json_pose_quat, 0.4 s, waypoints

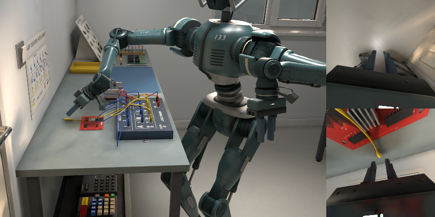R 585 -361 45, 49 -49 -72, 71 70 0, 26. L 330 463 180, 4 17 -99, 97 -26 0, 26. Base. Camera 1180 989 628, -60 -72 -36, -78 63 4
{"right": {"position": [0.585, -0.361, 0.045], "rotation": [0.346, 0.359, 0.855, -0.144], "gripper": 0.026}, "left": {"position": [0.330, 0.463, 0.180], "rotation": [0.055, -0.790, -0.607, -0.067], "gripper": 0.026}, "base": [0.000, 0.000, 0.000]}

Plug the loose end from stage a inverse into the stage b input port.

{"right": {"position": [0.585, -0.361, 0.036], "rotation": [0.347, 0.361, 0.853, -0.148]}}
